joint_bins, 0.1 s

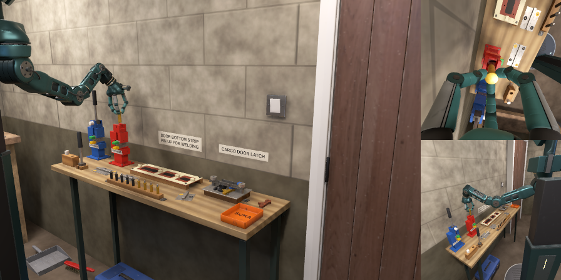R joints -80 62 60 -30 -88 -152, 258 588 301, 13 -4 -99, -74 -66 -7, 19, tips 0 -16 152, 17 10 152, -15 9 152. Torso joints 762. Base. Camera 907 -1239 577, -8 97 -23, 100 8 -1

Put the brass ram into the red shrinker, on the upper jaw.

129 127 129 132 128 129 7 128 128 128 128 128 128 128 128 128 128 128 128 128
